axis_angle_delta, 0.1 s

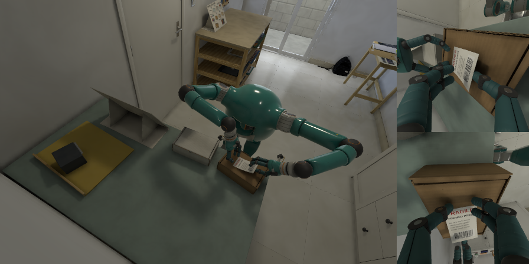R 439 76 943, -6 34 -94, -100 3 7, 33, tips 0 -27 146, 12 24 147, -12 23 146. L 449 193 969, -2 -74 -68, -7 68 -73, 32, tips 0 26 145, 12 -24 147, -12 -24 147. Base. Camera 1058 184 1794, -57 -33 -75, -56 82 7

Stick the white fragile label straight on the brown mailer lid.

right position: -0.1 -0.3 -0.8; rotation: -0.49 0.86 -0.12 1.4; gripper: 3.5; thumb: 0.0 -0.2 0.1; index: 0.0 0.0 0.0; middle: 0.0 0.0 0.0
left position: 0.5 0.0 -0.2; rotation: 0.00 0.01 -1.00 2.5; gripper: 3.3; thumb: 0.0 0.0 0.0; index: 0.0 0.0 0.0; middle: 0.0 0.0 0.0
base: 0.0 0.0 0.0
